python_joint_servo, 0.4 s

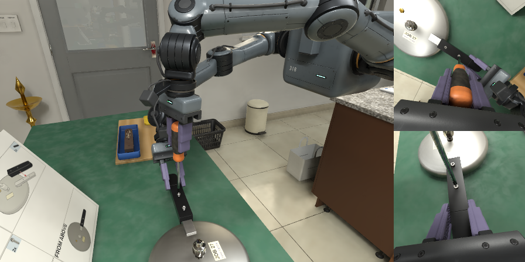R joints 81 -8 -95 26 -47 32 -130, 666 131 55, 8 70 -71, 99 -11 0, 33. L joints 114 5 -132 46 -76 43 -35, 665 178 214, 5 -1 -100, 29 -96 2, 30. Torso joints 392. Base. Camera 827 649 499, -36 -81 -45, -91 41 0
right.servo_j([1.408, -0.132, -1.664, 0.460, -0.821, 0.558, -2.268])
right.gripper.move(0.033)
left.servo_j([1.993, 0.091, -2.300, 0.804, -1.318, 0.743, -0.607])
left.gripper.move(0.030)
torso.move(0.392)
base.move(0.000, 0.000, 0.000)

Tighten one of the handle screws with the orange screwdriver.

right.servo_j([1.407, -0.134, -1.666, 0.456, -0.818, 0.561, -2.268])
right.gripper.move(0.001)
left.servo_j([1.987, 0.100, -2.279, 0.802, -1.333, 0.722, 0.257])
left.gripper.move(0.000)
torso.move(0.393)
